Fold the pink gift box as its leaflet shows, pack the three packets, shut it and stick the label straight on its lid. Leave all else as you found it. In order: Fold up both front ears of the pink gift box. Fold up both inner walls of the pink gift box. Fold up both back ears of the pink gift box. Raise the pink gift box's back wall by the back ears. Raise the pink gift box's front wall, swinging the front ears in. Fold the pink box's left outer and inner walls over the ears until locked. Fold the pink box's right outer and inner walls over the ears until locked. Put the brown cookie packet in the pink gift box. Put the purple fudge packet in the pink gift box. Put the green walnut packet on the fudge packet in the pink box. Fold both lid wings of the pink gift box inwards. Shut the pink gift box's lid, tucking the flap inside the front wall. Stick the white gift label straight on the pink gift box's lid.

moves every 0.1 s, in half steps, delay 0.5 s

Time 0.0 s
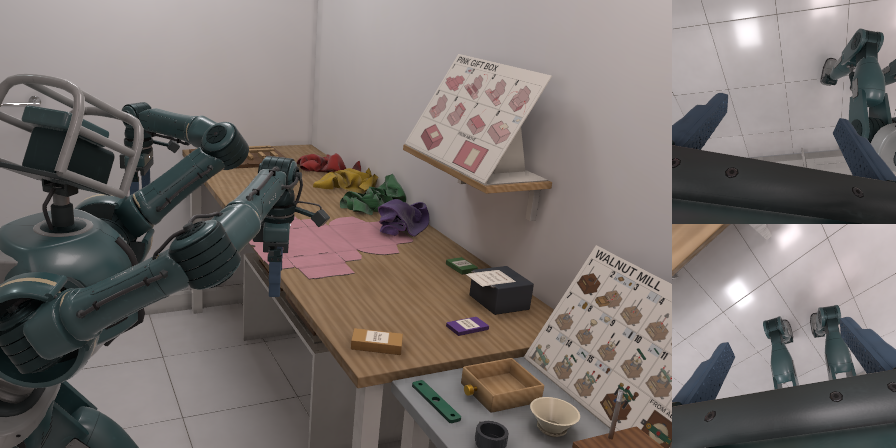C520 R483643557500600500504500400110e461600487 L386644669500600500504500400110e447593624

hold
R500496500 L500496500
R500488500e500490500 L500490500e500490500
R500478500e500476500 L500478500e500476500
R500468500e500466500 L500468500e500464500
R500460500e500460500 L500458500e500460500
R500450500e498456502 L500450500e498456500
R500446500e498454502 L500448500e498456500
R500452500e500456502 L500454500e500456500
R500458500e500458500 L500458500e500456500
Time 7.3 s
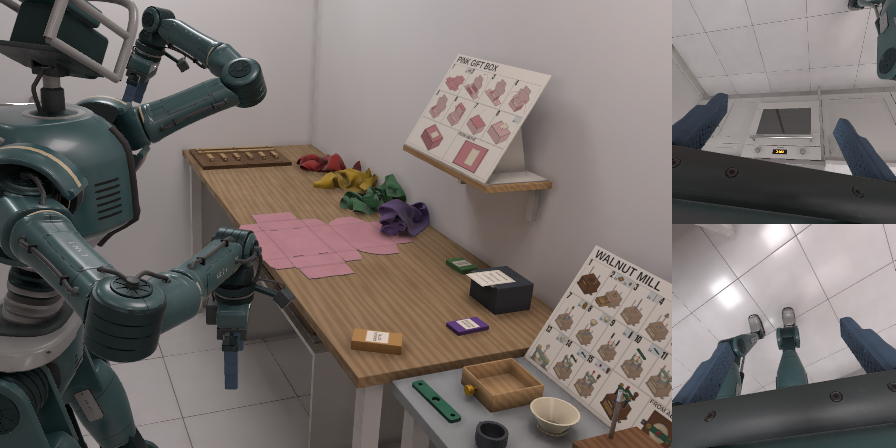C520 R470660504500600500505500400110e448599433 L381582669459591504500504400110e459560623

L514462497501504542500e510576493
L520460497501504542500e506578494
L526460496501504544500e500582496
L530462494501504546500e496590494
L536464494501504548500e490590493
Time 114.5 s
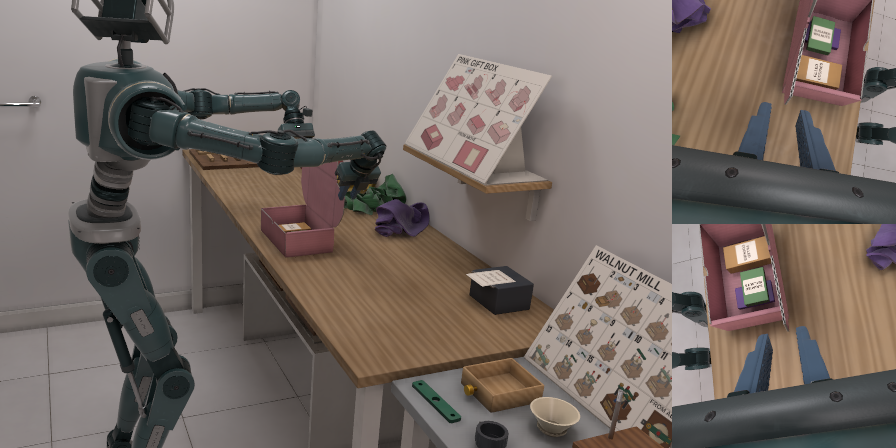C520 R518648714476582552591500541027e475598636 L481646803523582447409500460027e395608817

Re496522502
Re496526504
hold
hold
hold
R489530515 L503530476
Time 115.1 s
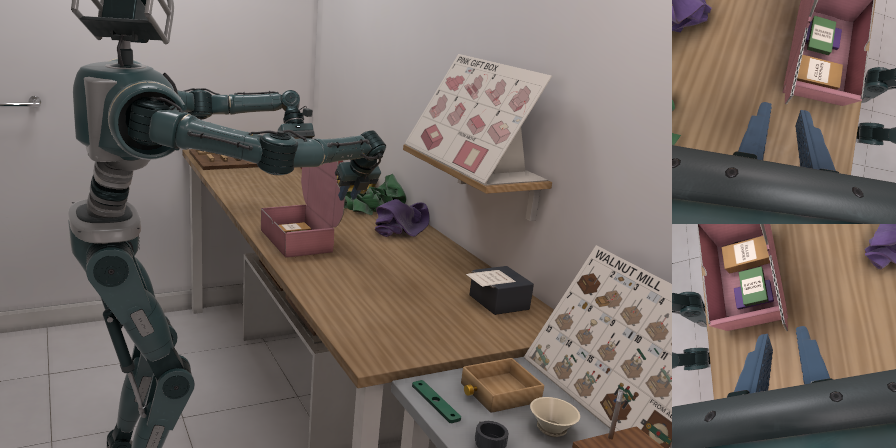C520 R518648714477582552591500541027e475601636 L481646803523582447409500459027e395608817

R480560531 L509558454
R480566535 L511566453
R486548527500502500474 L510548467500500500473
R491526515 L505526480
L502508494
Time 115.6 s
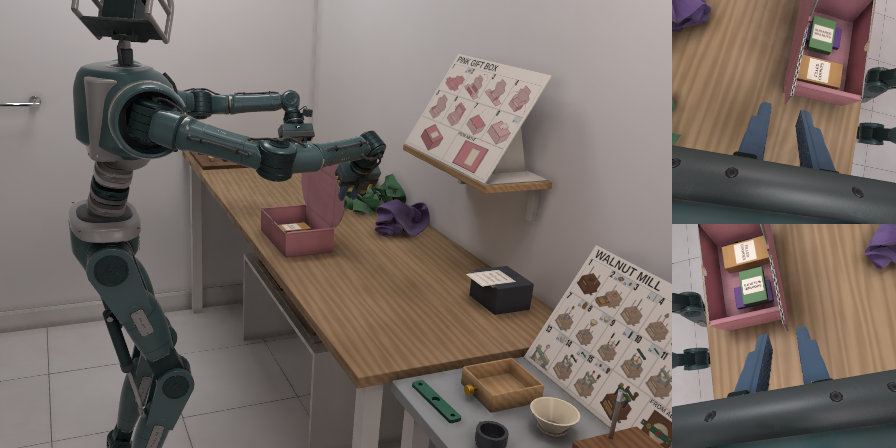C520 R518649714477582552591500540027e474603637 L481646803524582447409500459027e395609817

hold
R500500500
hold
R500500500500502500500 L498500500500496500500
R492500498500520500500 L492500496500478500500
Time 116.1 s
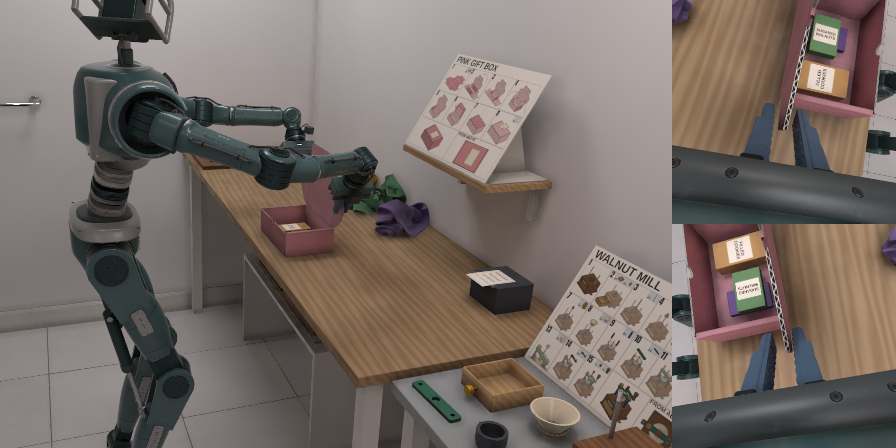C520 R514661721477582552592500540005e473609640 L484659794523582447409500459007e396614813

R484500495500540498500 L487500491500460500500
R478500495500550498500 L481500487500450500500e438506534
R478500497500552500500 L481500483498448502500e442498531
R478500501500552502500 L483500483498448502500
R478500501500552502500 L485498481498450502500
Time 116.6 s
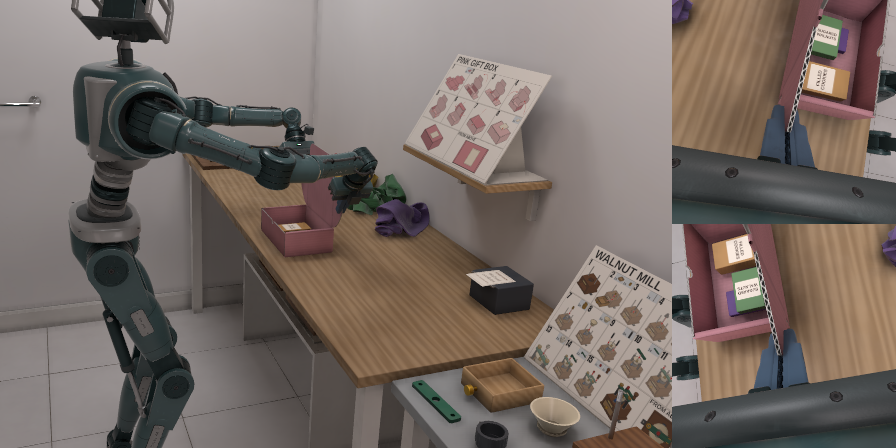C520 R514661721478582553592501538002e473609638 L483659794525582448410500457002e394615815

R478500503500552502500 L487498479498450502500
R478500505500552502500 L489498477498448502500
R479502509500552502500 L491500477498448502500
R479502511500552502500 L493500476498450502500
R481502513502552500500 L495500476498450502500
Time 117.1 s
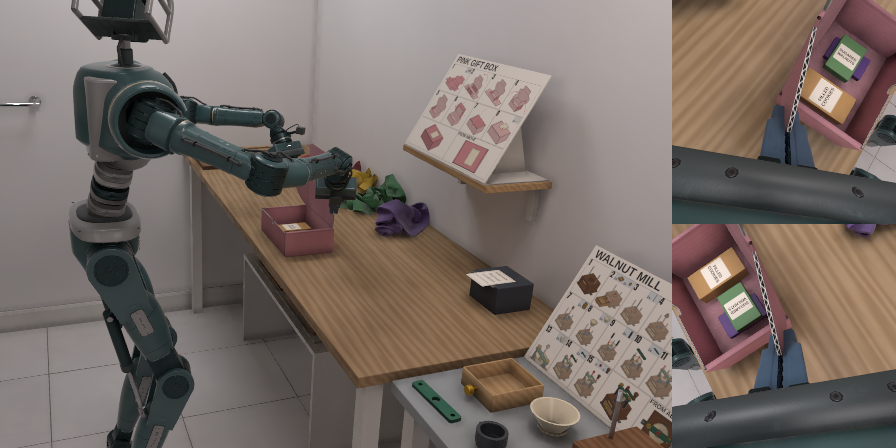C520 R509661720504582557600500493002e469608623 L479659791546582465438501421002e379615822

R481504515502552498500 L498502474498450500500
R481504515504550496500 L498504474498450498500
R481506515504550496500e503528542 L498504474498450496500
R483506517506550494500e503528548 L500504474498450492500
R483508517509550491500e499536552 L502506474499452488500
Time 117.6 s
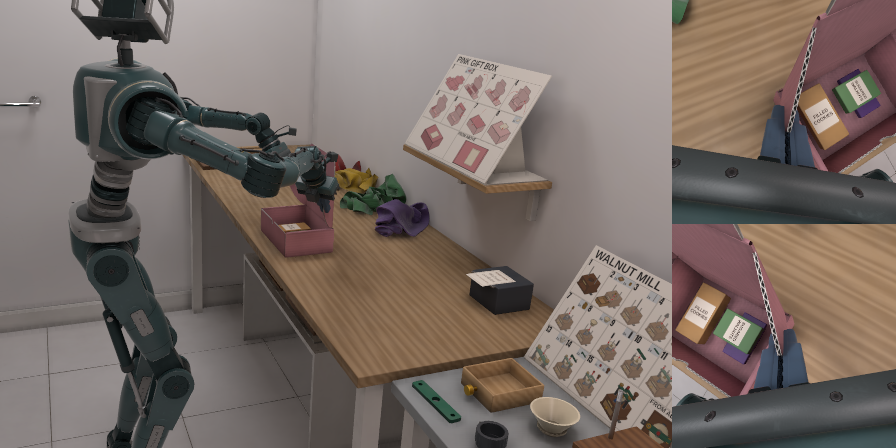C520 R503661722533582547582499443002e469609623 L476659785558581493486502401002e378618822

R481514511515542483500e490544539 L497512476501460478500
R478522507520532473500e483548523 L489518477506468468500
R478528499522516463500 L483524483510484461500e473540484
R480532493521504457500 L481530487515496457500e458536493
R483536491521500453500 L483532489517502453500e450538491
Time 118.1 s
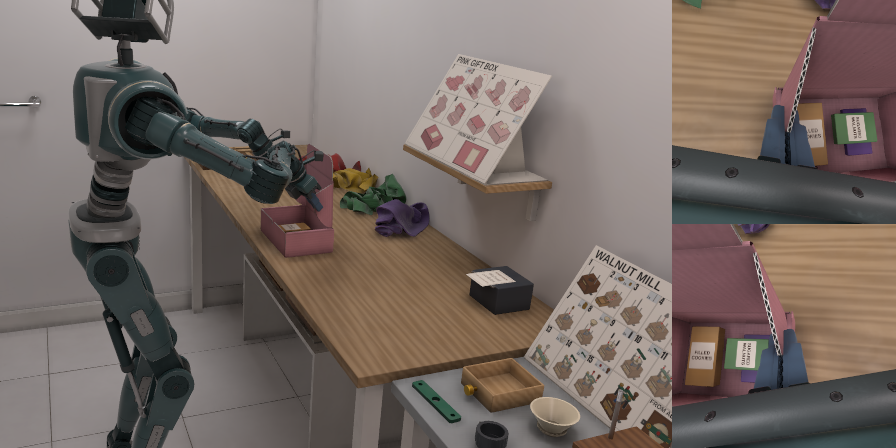C520 R498662725556577529548499412002e469617635 L476660779560577522533502406002e385626814

R484534493521498455500 L483532489517504457500e455536487
R490524497514498473500 L488522493510504473500e472520492
R496510500505500490500
R500504500500500498500
hold
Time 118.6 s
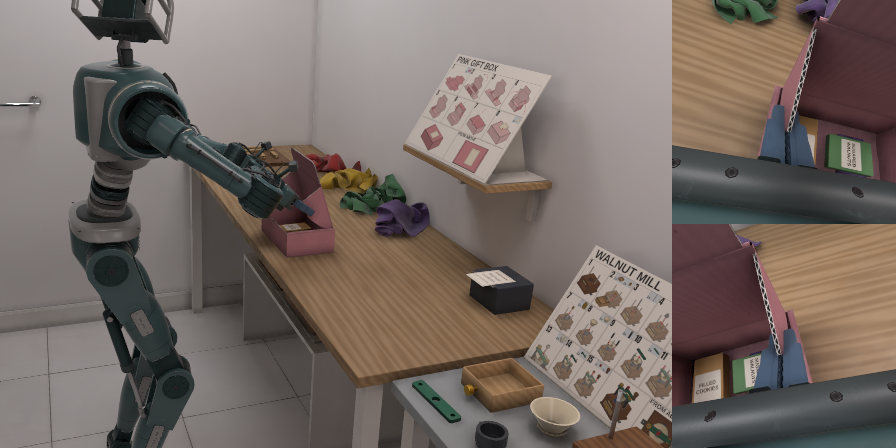C520 R493667725580551531535502406002e463629635 L473665776577550539546499411002e378637809

hold
L502500496496502500520
hold
hold
hold
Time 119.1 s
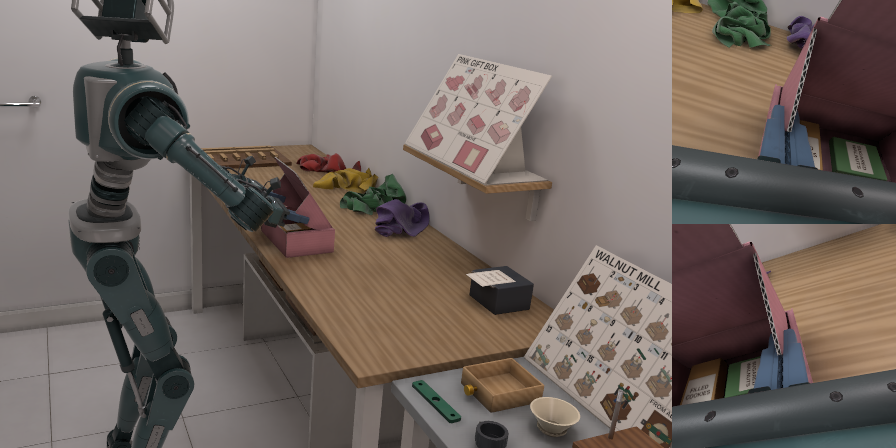C520 R491670724587535535536503407002e460633635 L471668775584533542545498411002e375640807

L496498502500502502500
L468482492502504504500
L443464484502510508505
L446446499507524520500
L463434520512538533505
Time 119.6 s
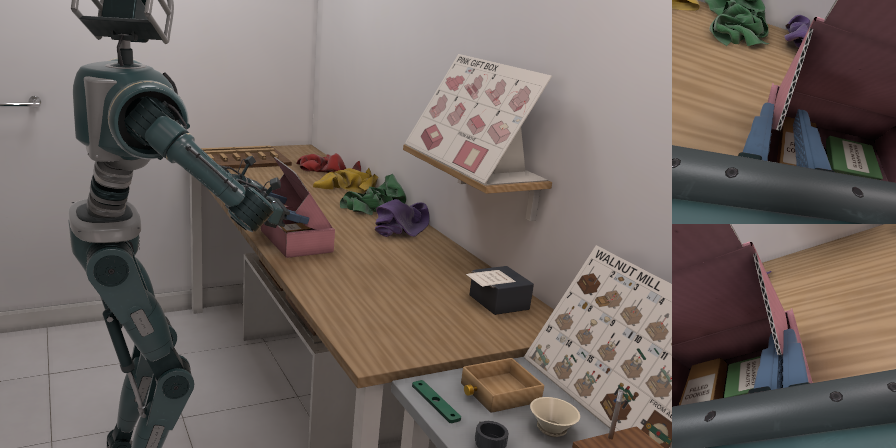C520 R491671724587534535536503407002e460633635 L471668774585534541545497411022e375640807

L472426532514546539500
L474428530514546541505
L487434523514546541500
L501442514514546541506
L516448505514546541500
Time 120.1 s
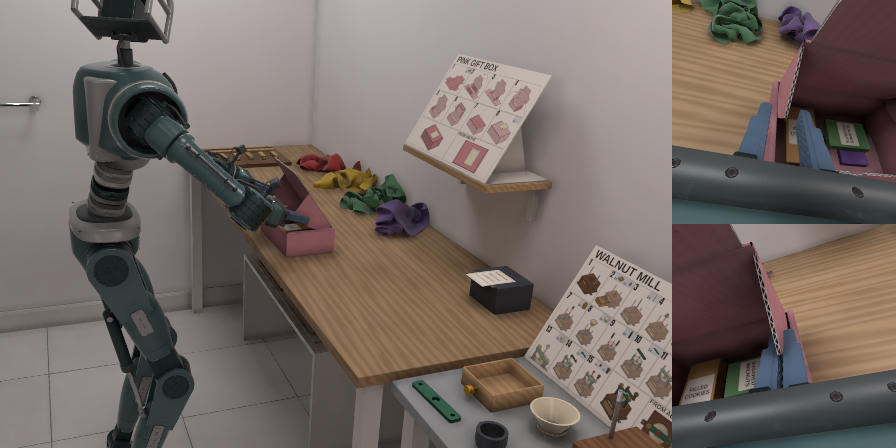C520 R491671724587534535536503407002e460633635 L460658774585545529529507404032e368630818

L522452497514548541506
L526456494514548541500
L526456494514546541505
L524456495514546541500e579450479
L524458493514548541500
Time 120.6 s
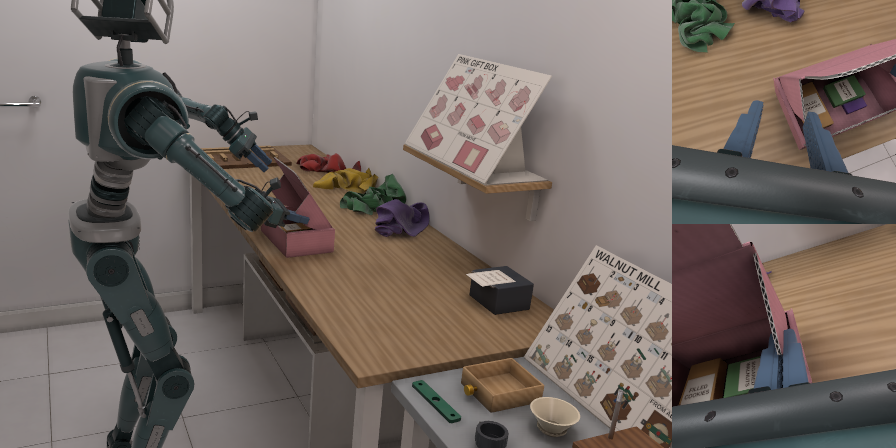C520 R491671724587534535536503407002e460633635 L458641779569573503482521404043e367605829

L532470476514548541500
L539484456514546541500
L548496443514546541500
L550506439514544539503
L542520438510534533500
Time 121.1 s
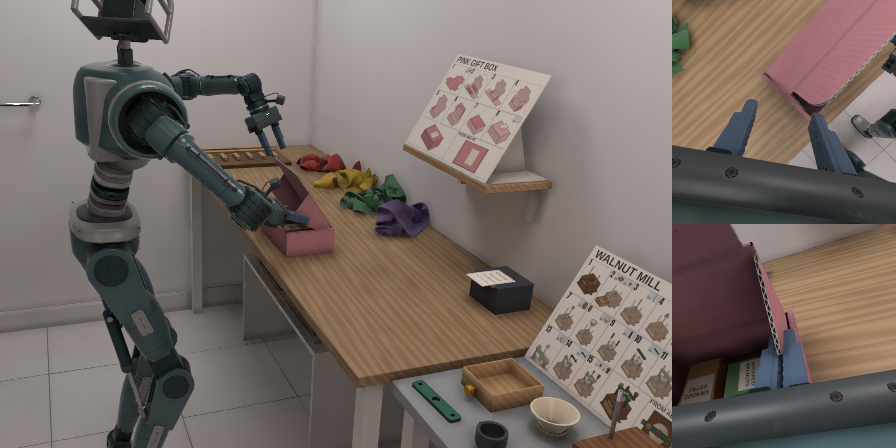C520 R491671724587534535536502407002e460633635 L465628777531595490433514427054e386592825

L534534442504522526500
L525552447499512520500
L515564453497504514500
L492570463498500506500e507530484
L475572478498498500504
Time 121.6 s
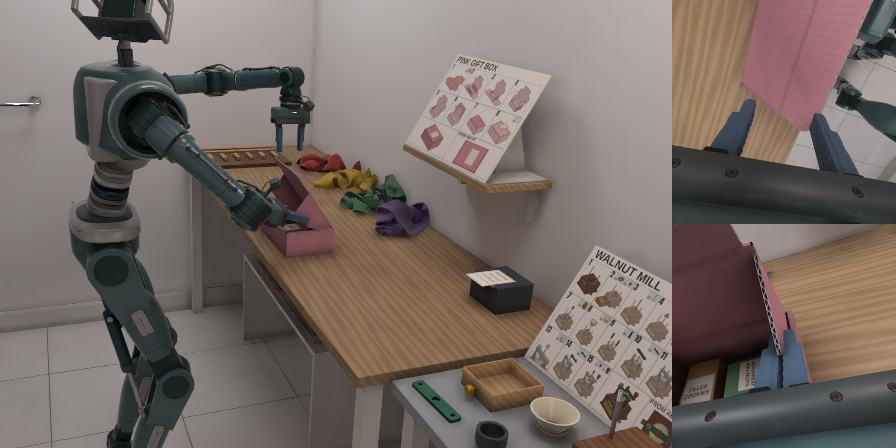C520 R491671724587534535536502407002e460633635 L476628763496600494411493455057e414587803

L484576493
L504576504502500496465
L517558509512500475500
L519536511521500451500
L517522511524500441500
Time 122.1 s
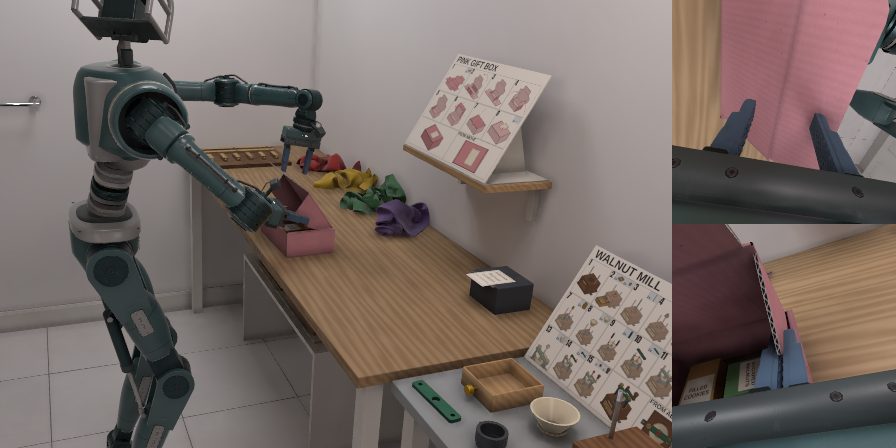C520 R491671724588533535536503407002e460633635 L477643752484598493410482461061e421593792

L515516509521500445500
L510512505514500465500
hold
hold
R500500502 L500508502
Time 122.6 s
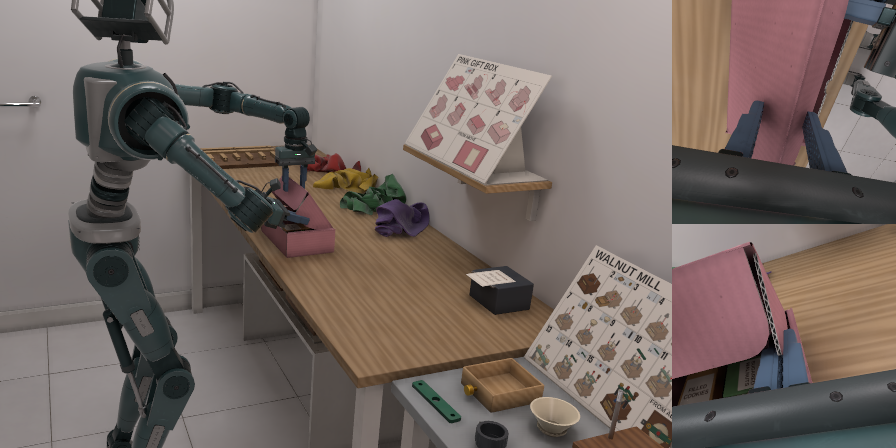C520 R492671724587534535536503407002e460633635 L480654753512599506409513460033e417598798

R500500502500500500520
hold
hold
hold
hold
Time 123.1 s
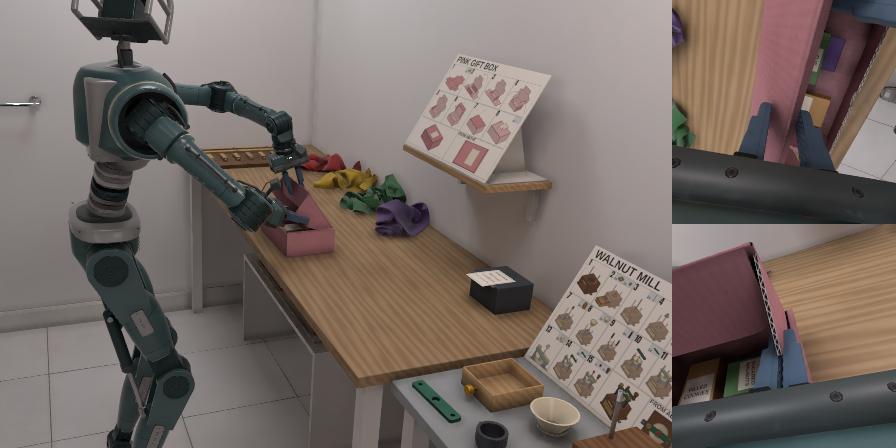C520 R492671724587534535536503407002e460633635 L482655754527596512413530462027e415598801

hold
R496498498
R465486484
R430474470e489504479 L500506502500500498500
R412468463e487508479 L494510500502500492500
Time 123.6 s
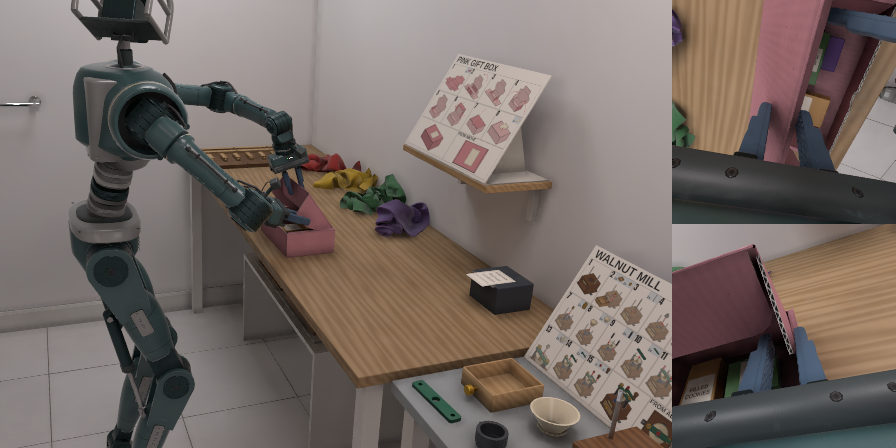C520 R491671724587534535536503407022e460633635 L482655754527596512413529462027e415598801

R418466459e487508479 L488516497505500486500
R458470439500500500500e491490451 L482524495509500477500
R501474424498500498500e497464424 L478532495514500469500
R536486434483496489500 L476536493516500465500
R551496457465492480500 L478538495516500463500
R558502473454490473500 L480540495514500463500e496532494
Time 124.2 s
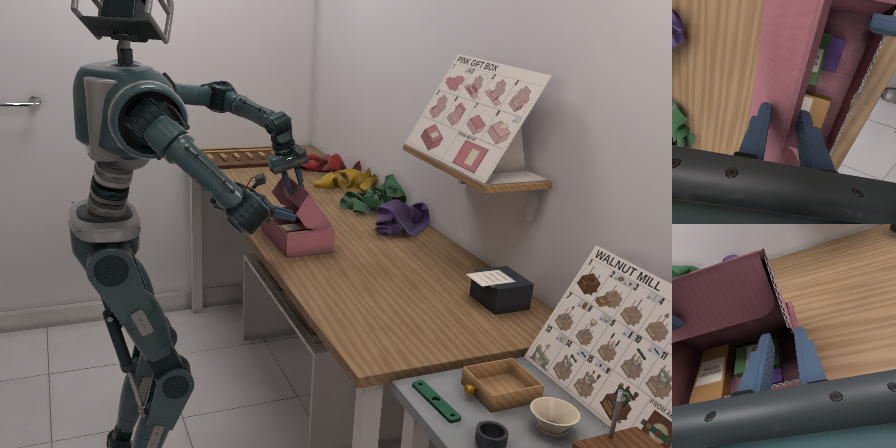C520 R477665718587534535536503407022e458635631 L481656754530594513414533462027e414598802

R559504478450488471500 L480538495512500469522
R561504480448488469500e517466491 L478530493498500502500
R561504482448488469500e516466493 L473522490484500539536
R559502484450488471500e512470493 L474508492477500557500
R559502480452488471500e509472491 L476502493474500559527
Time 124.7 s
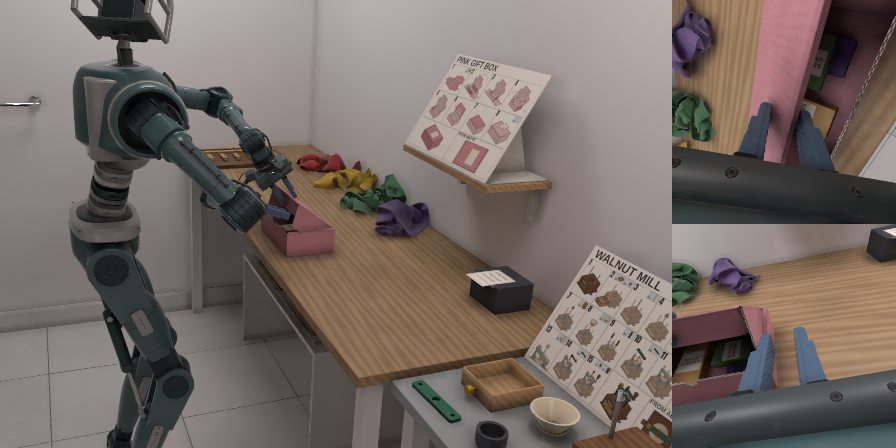C520 R482661703589531533540479411022e459625617 L476664752560576527431566470027e412605802

R565504478454488473500 L478498493474498559500
R573506478455488475500 L481500491475498557511
R584508477461490478500 L483518491479500547500
R592510478465492480500 L484538493484500535500
R596510476467492480500e510478503 L488542495491500519500
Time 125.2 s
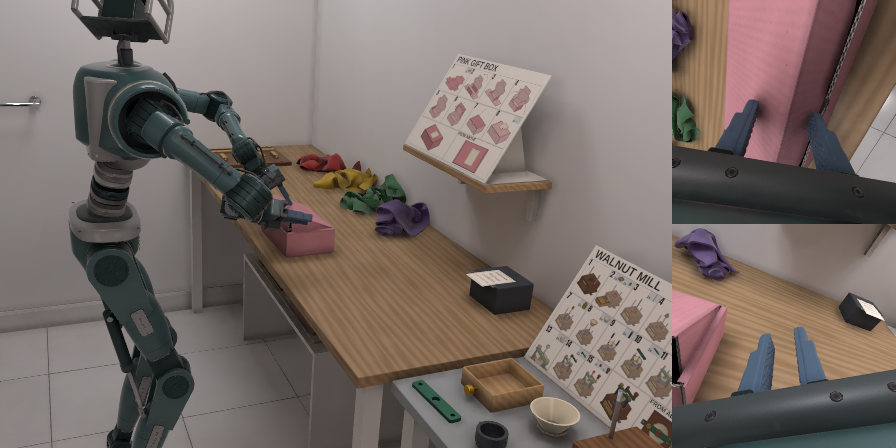C520 R498661698593521531536431437022e462617615 L470669749536592516416540463065e412604803

R596510474467492480500e511480509 L494534498
R594510474467492480500e511486513 L496522498
R592512476467492482500
R594512476467492482500
R588510477469492482500 L498504500
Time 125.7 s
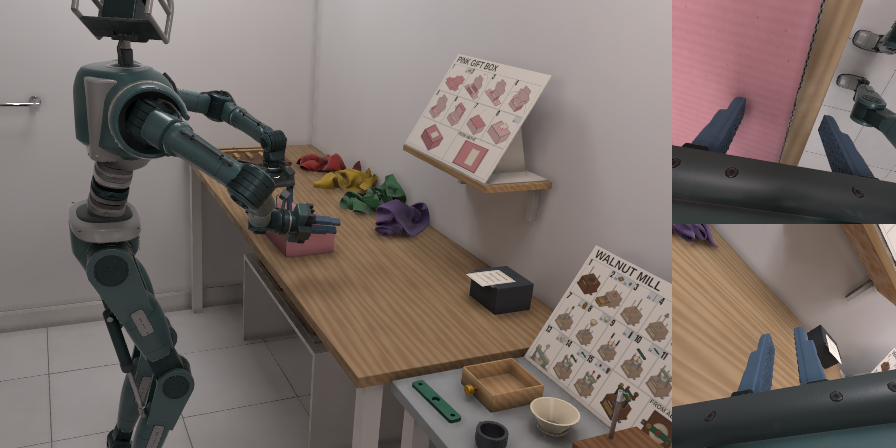C520 R518663692593514533525409466022e464611614 L466673748501600500409501460077e414607799

R555506485481496489500
R520502495
hold
hold
L504474506500500502492
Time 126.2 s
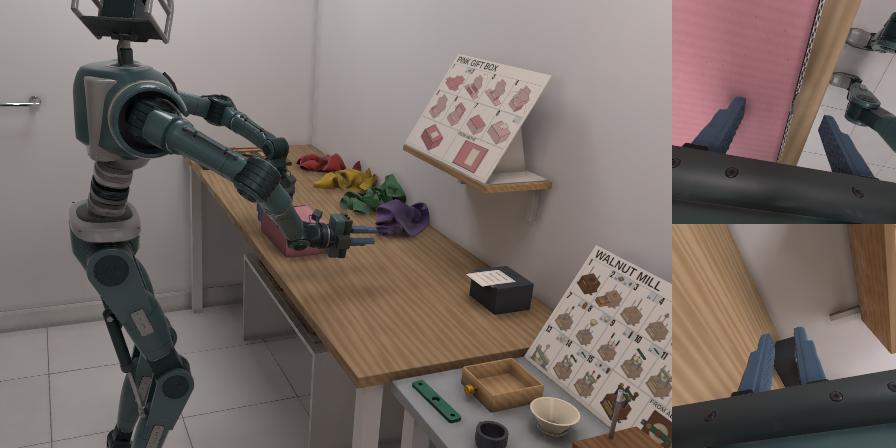C520 R543666685593508537509400497022e467610619 L466676747501600500409501460077e414608799

L513446515500500502469
L534438532
L545450545500500500460
L553454553500500500465
L553454553500500500460
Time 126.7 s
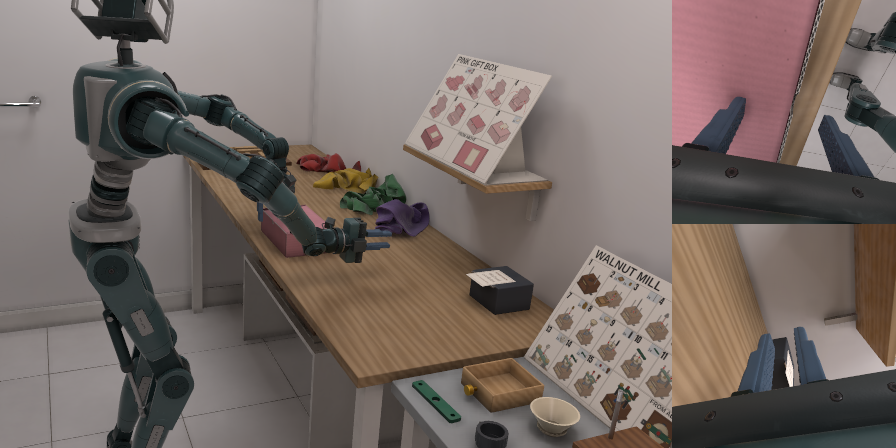C520 R548666684592507538506400503022e467610619 L466676747501600500408501460077e414607799

L551456551500500500460
L549460547
L532474532
hold
hold
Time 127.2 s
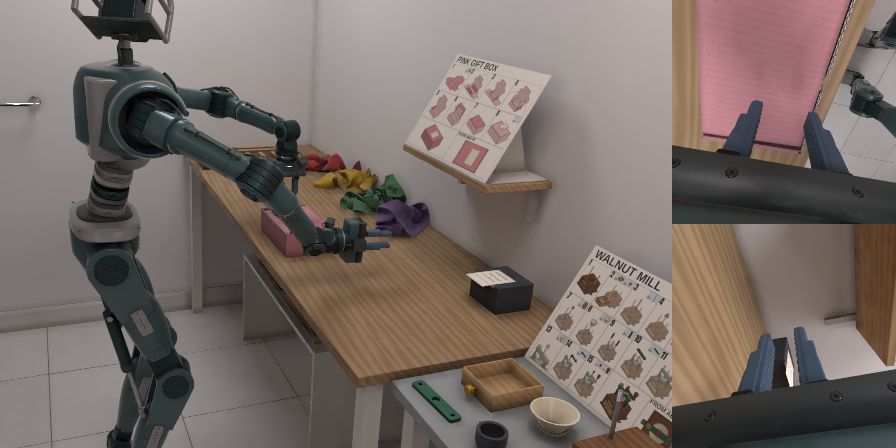C520 R548666684592507538506400503022e467610619 L476662758500600500408500460035e415600800

hold
hold
B501497500
B504492500
B506486500
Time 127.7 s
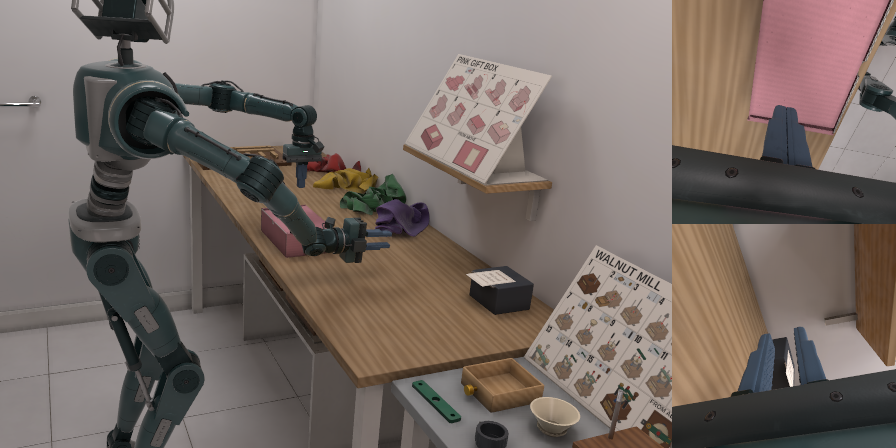C520 R548666684592507538506400503022e467610619 L483655766500600499408499460000e416597799

B509481500
B511477500
B513473501
B514469501
B515466501
